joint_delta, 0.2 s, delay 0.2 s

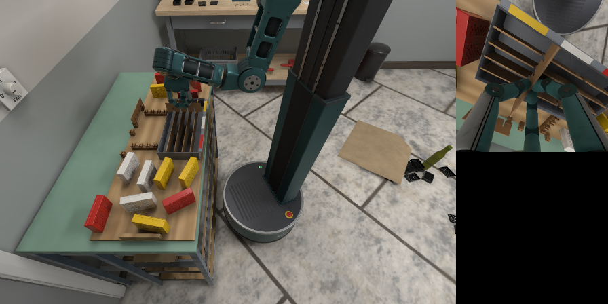R joints 18 7 103 -46 -107 -101, 366 -182 962, -2 -5 -100, 38 92 -6, 0, tips 0 -11 152, 7 4 149, -6 4 150. Torso joints 831. Base. Camera 444 517 1505, -22 -58 -78, -93 37 -1

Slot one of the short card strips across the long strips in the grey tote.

R497482517502516514499t500514492i487493491m512493492 B500500500
